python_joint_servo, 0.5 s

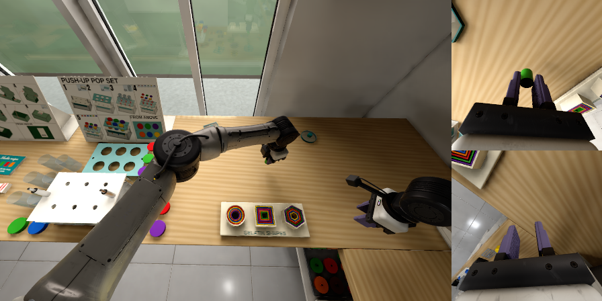R joints 106 86 -114 130 86 -84 -14, 349 -401 143, 0 0 -100, 86 -52 0, 31. L joints 86 -10 -101 56 92 -79 1, 559 -145 83, 1 0 -100, -91 -42 0, 24. Torso joints 312. Base. Camera 229 7 628, 54 5 -84, 10 -100 0
right.servo_j([1.857, 1.497, -1.985, 2.276, 1.504, -1.458, -0.248])
right.gripper.move(0.031)
left.servo_j([1.493, -0.182, -1.762, 0.971, 1.603, -1.376, 0.024])
left.gripper.move(0.024)
torso.move(0.312)
base.move(0.000, 0.000, 0.000)

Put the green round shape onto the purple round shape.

right.servo_j([1.844, 1.360, -1.979, 1.830, 1.585, -1.417, -0.325])
left.servo_j([1.567, -0.050, -1.772, 1.537, 1.570, -1.371, 0.348])
left.gripper.move(0.023)
torso.move(0.310)
